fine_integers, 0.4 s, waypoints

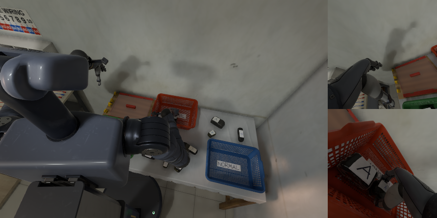R 498 -347 787, -6 -25 -97, 97 -22 0, 46, tips 15 12 124, 24 74 125, 6 72 125, -10 43 56, -22 42 51. L 542 93 1167, 0 0 -100, -100 0 0, 96, tips 15 12 123, 21 -106 124, 4 -106 125, -13 -107 122, -28 -104 102. Base. Camera -150 -250 1780, 60 -2 -80, -1 -100 2
49785,-34662,78684,23181,18472,-3113,4631,1530,1176,12419,2378,7370,12518,620,7243,12535,-965,4270,5628,-2208,4197,5112,54156,9343,116732,22212,-22214,-4,9600,1505,1197,12309,2111,-10564,12424,402,-10618,12530,-1255,-10691,12154,-2815,-10436,10223,0,0,0

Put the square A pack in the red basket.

49789,-34666,78571,23121,18571,-3089,5446,1527,681,12430,2375,7832,12534,621,7701,12572,-974,4232,5599,-2154,4120,5072,54141,9309,116739,22213,-22215,-1,9600,1502,1196,12309,2112,-10564,12424,402,-10617,12530,-1257,-10691,12154,-2816,-10435,10223,18,-1,2
